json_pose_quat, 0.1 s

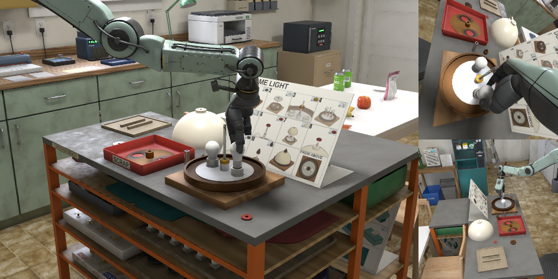R 675 -202 134, -4 -25 -97, 17 95 -26, 22, tips 20 28 148, 20 84 150, 8 54 76, -13 52 67. Base. Camera 148 -1456 606, 32 90 -31, 94 -33 -1
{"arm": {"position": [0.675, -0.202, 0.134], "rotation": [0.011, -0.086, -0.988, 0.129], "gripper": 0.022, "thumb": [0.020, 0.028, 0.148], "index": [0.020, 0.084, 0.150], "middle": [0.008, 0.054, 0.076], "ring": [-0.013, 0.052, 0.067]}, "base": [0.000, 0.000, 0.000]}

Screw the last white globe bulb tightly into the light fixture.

{"arm": {"position": [0.674, -0.202, 0.130], "gripper": 0.007, "thumb": [0.020, 0.039, 0.147], "index": [0.021, 0.073, 0.147], "ring": [-0.013, 0.051, 0.067]}}
